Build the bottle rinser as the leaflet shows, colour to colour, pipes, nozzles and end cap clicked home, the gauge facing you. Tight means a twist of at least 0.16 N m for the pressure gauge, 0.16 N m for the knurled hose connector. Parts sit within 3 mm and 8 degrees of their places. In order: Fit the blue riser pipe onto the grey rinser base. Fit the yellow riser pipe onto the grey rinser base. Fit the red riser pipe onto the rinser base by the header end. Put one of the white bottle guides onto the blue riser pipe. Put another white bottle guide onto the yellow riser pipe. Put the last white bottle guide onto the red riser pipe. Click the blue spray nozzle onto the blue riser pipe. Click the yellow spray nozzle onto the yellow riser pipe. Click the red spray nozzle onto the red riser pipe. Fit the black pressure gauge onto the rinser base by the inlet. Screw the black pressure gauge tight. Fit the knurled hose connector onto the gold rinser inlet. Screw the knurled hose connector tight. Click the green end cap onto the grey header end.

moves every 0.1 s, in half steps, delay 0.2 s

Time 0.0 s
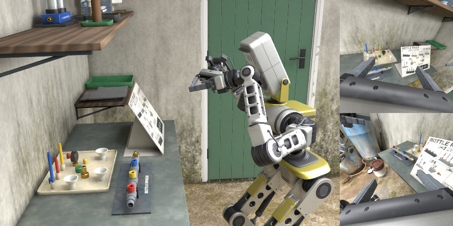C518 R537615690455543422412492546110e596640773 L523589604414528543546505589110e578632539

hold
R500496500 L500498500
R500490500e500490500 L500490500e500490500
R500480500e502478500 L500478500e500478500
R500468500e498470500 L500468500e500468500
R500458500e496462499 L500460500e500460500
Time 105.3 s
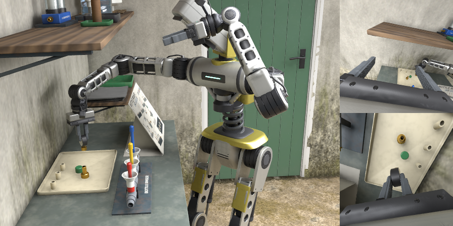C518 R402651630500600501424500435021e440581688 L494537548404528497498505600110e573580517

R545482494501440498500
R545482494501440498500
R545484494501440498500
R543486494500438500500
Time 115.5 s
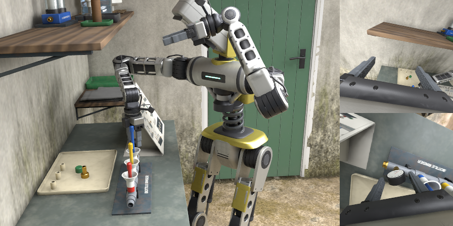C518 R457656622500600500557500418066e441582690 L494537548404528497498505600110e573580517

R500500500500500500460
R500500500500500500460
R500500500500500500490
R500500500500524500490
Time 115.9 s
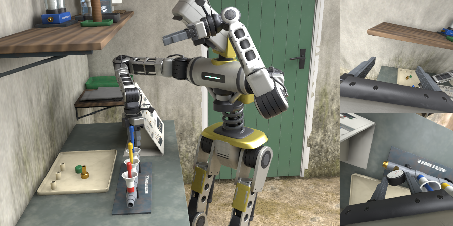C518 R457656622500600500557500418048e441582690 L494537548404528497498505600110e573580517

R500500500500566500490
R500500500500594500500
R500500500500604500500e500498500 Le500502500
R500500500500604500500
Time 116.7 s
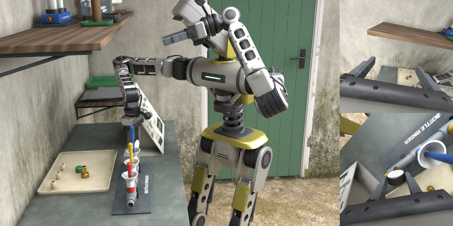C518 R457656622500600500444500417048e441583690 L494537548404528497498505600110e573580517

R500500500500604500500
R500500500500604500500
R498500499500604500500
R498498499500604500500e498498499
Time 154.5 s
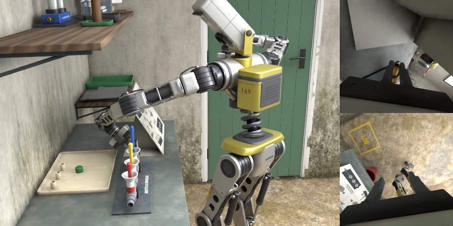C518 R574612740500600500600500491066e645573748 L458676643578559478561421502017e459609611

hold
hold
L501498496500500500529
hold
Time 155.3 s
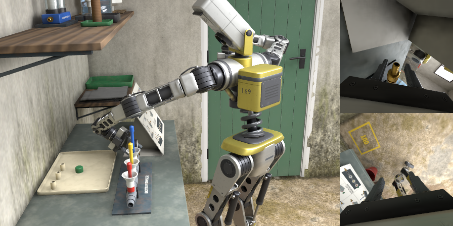C518 R574612740500600500600500491066e644573748 L458676643581554478556417502046e459610612

L459478476515510498500
L463480477534520499500
L471484479546530499500
L474488482551534498500e495480480
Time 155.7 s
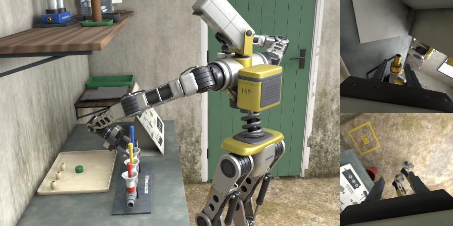C518 R574612740500600500600500491066e644573748 L451672639580557479555418487046e459608611

L476490483551536498500e495480482
L478490483550536500500
L479492486550536500500
L481492486548538499500
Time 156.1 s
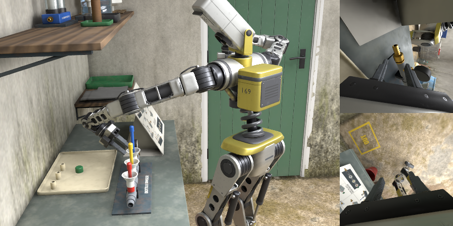C518 R574612740500600500600500491066e645573748 L446669635575563481545431444046e458604606

L481492486548540501500
L481492486548540501500
L481492486546540500500
L483490487546542500500
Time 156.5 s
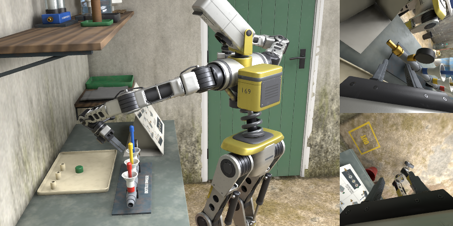C518 R574612740500600500600500491066e645573748 L442668632570570484523457413046e457602601

L483490487543544502500
L487488486543544502500
L494486490543544502500
L507488498541544503500
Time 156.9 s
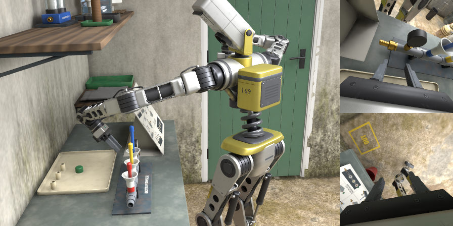C518 R574612740500600500600500491066e645573748 L438665629564575487492489401046e457600596

L515494504540546505500
L521498508541546503500
L520500510539546503500
L522502510538548505500e505486474
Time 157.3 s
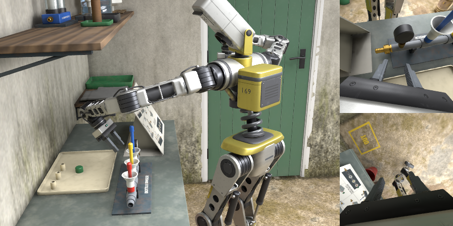C518 R574612740500600500600500491066e645573748 L441664629558581490459518411046e459597588

L522504510538548507500
L521506512536548506500
L521508512534550505500
L523510513534550505500
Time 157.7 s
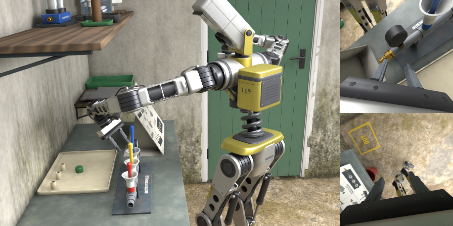C518 R574612740500600500600500491066e645573748 L446664632551586493430537439046e460595582

L525512515533552507500
L525516513531552509500
L530528513527544508500
L537552508517528507500
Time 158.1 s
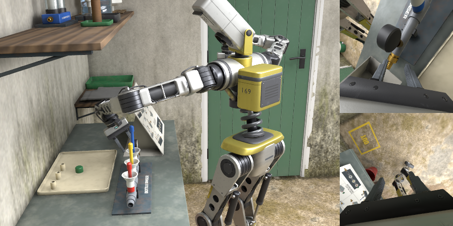C518 R574612740500600500600500491066e645573748 L451667635544590496412543481046e462595579

L532556505506514516500
L515534500500504537500
L501508498499500556500
L496500499499500562500
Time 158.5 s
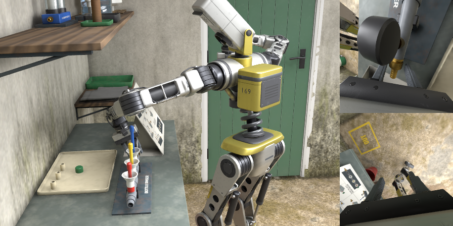C518 R574612740500600500600500491066e645573748 L457677636530595496405530497046e463595576

L496500501499500562500
L494500500498500560500
L494498500497500562500
L494498500499500562500
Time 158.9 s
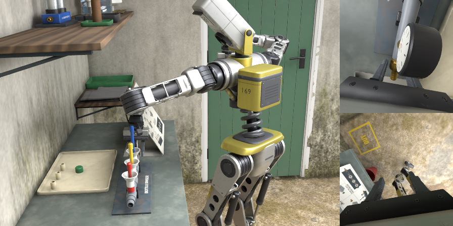C518 R574612740500600500600500491066e645573748 L456677636484599495401484497046e465594572

L496498501499500562500
L494498500499500562500e490544541
L493496502498500564500
L493494504498500564500
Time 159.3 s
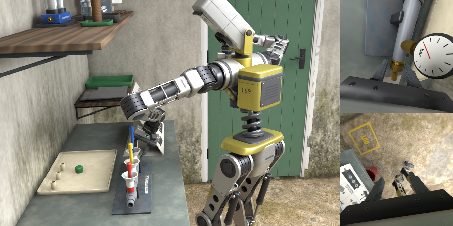C518 R574612740500600500600500491066e645573748 L455677635442581494419442498046e464601578

L498496501498500549500
L500498500499500527500
L500498500500500508500
L500500500
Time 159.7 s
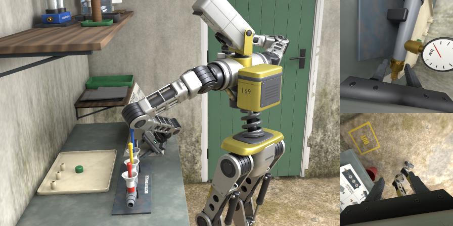C518 R574612740500600500600500491066e644573748 L455676636417556494444417498046e464612586

hold
L500500500500500500460
L500500500500500500460
L500500500500500500466
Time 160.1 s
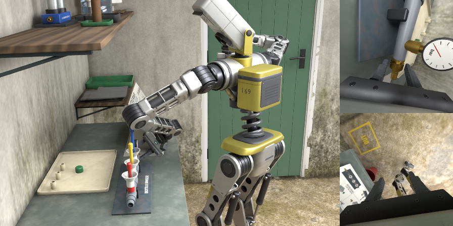C518 R574612740500600500600500491066e644573748 L455676636417556494444417498034e464612586

hold
L500502500501500484500
L501506498500500450500
L502506499500500425500
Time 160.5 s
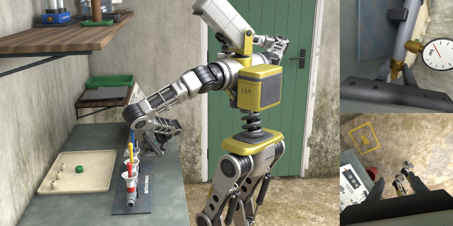C518 R574612740500600500600500491066e644573748 L455676636420559494441419498032e464611585

L503506497501500417500
L505506497502500420500
L505504497501500421500
L505504497501500421500
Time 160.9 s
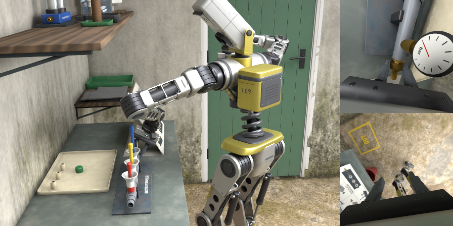C518 R575612740500600500600500491066e645573748 L456677636467594495406466497032e464596574

L503502497502500420500
L503502497502500420500
L503500497502500420500
L502500499503500422500
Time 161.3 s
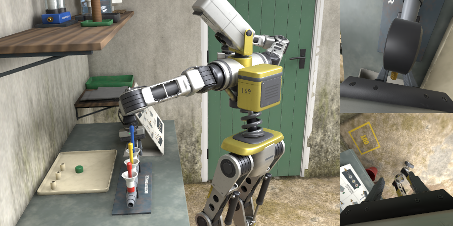C518 R575612740500600500600500491066e645573748 L457677636527596497404527497032e463595575

L502500499504500428500
L501498498502500434500
L499498498502500457500
L498500499
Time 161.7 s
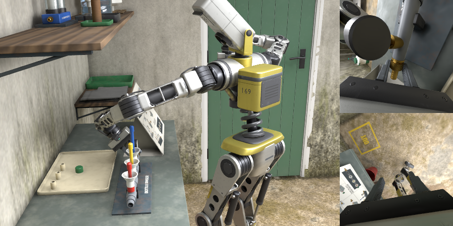C518 R575612740500600500600500491066e645573748 L458676636575567499433575498032e460606590

hold
hold
L496502499500500500514
hold
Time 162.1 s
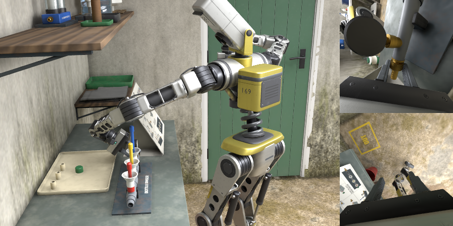C518 R575612740500600500600500491066e645573748 L458676636579561499439579498032e460607593

hold
hold
L502498501499500502500
L501502498498500522500e498470470
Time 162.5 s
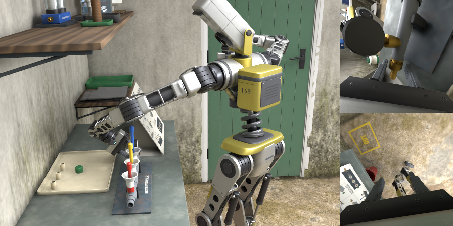C518 R574612740500600500600500491066e644573748 L458676636579561499439579498046e460608593

L497504497497500549500
L497502497498500566500
L496502499497500576500
L496502501498500580500
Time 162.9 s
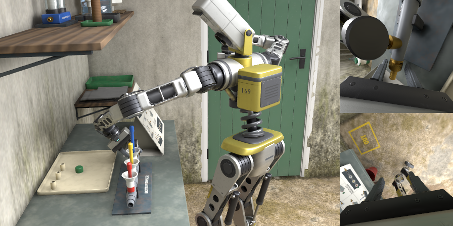C518 R574612740500600500600500491066e644573748 L457677635556583497417556497046e461599582

L496500501497500582500
L496500501497502582500
L494500500498502580500
L494500500498500580500
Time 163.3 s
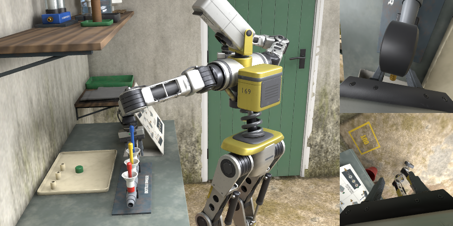C518 R574612740500600500600500491066e644573748 L456677635498600495400498497046e464593573

L493498502498500580500
L493496504499500583500
L491494504499500585500
L495494503500500575500
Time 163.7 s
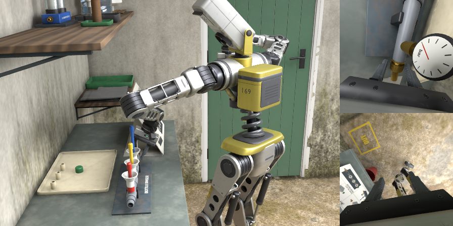C518 R574612740500600500600500491066e644573748 L455677635442581494419441498046e463601578

L499496502500500544500
hold
hold
L498500499498500499460
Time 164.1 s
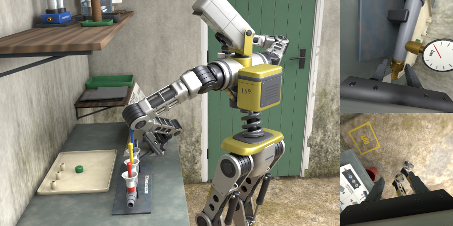C518 R574612740500600500600500491066e644573748 L455676636417556494444417498046e464612586

L498500499500500500460
L500500500500500500460
L500500500500500500490
L500500500501500498490
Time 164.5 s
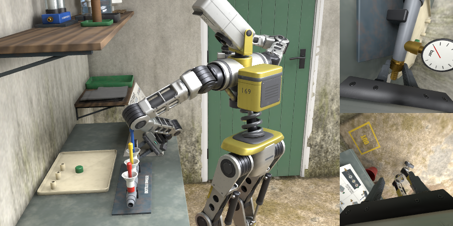C518 R574612740500600500600500491066e645573748 L454676636417556494444417498032e464612586

L500504500499500475490
L501506498500500440500
L502506499501502421500
L505506497502502420500
L505504497502500420500
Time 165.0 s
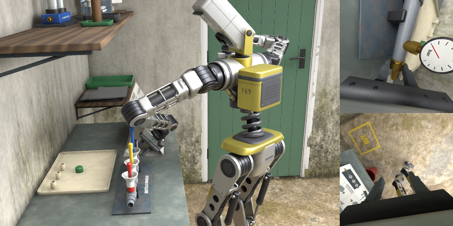C518 R575612740500600500600500491066e645573748 L455676636437578494422437498032e464601577

L505504497501500421500
L505502497501500421500
L503502497502500420500
L503500497502500420500e484512535
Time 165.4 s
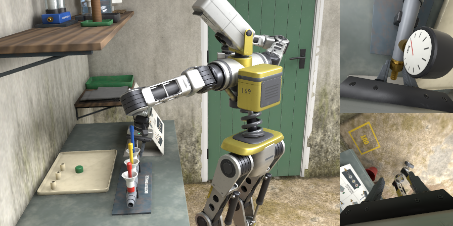C518 R575612740500600500600500491066e645573748 L456677636493600496400493497032e465593573

L502498499504500420500
L502498499503500424500
L501498498503502430500
L501498498503502437500
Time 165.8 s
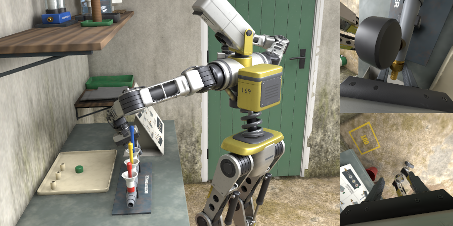C518 R574612740500600500600500491066e645573748 L458676636552585498415552497032e461599583

L498498499502502457500
L496500499501502482500
L496500499
hold
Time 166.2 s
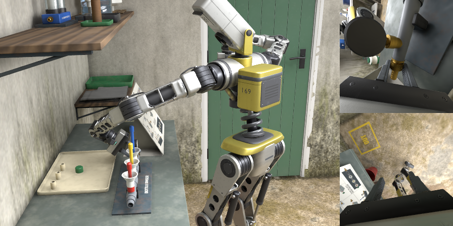C518 R574612740500600500600500491066e645573748 L458676636582558499442581498032e460608595

L496500499502500501514
hold
hold
L500502500499502518500
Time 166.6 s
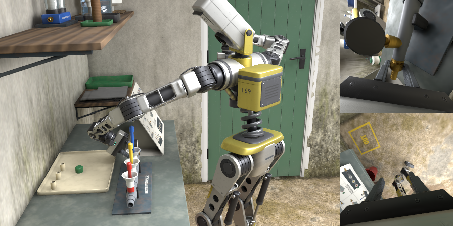C518 R574612740500600500600500491066e645573748 L458676636582558499442582498046e460608595

L498504499496500543500
L496502499496500559500
L496502499497500570500
L496504499499500577500
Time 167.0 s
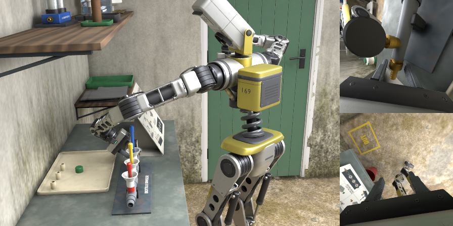C518 R574612740500600500600500491066e644573748 L457676636568573498427568497046e460601585

L494502498498500580500
L496500501497500582500
L496500501497502582500
L496500501498502580500
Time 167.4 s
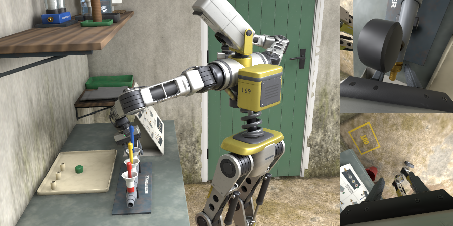C518 R574612740500600500600500491066e644573748 L456677635516599496401516496046e464593573

L494498500499500579500
L491498502498500580500
L491496504497500582500e486562556
L493494504499500585500
